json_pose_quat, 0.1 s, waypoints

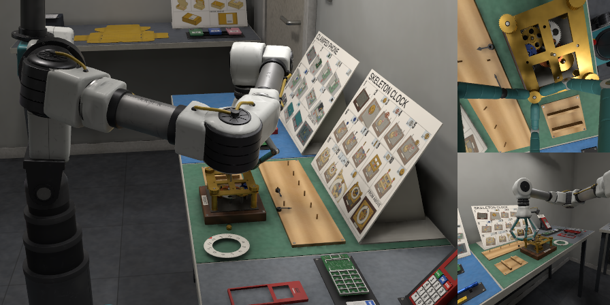R 481 -79 51, 1 -1 -100, -61 79 -1, 20, tips 0 -14 164, 16 8 167, -14 10 168. Camera 180 -1413 683, 17 91 -38, 98 -19 -1
{"arm": {"position": [0.481, -0.079, 0.051], "rotation": [0.001, -0.325, 0.946, -0.004], "gripper": 0.020, "thumb": [0.000, -0.014, 0.164], "index": [0.016, 0.008, 0.167], "middle": [-0.014, 0.010, 0.168]}}

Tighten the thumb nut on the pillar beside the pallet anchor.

{"arm": {"position": [0.481, -0.079, 0.053], "rotation": [0.001, -0.329, 0.944, -0.003], "gripper": 0.027, "thumb": [0.000, -0.019, 0.166], "index": [0.019, 0.010, 0.167], "middle": [-0.016, 0.011, 0.168]}}
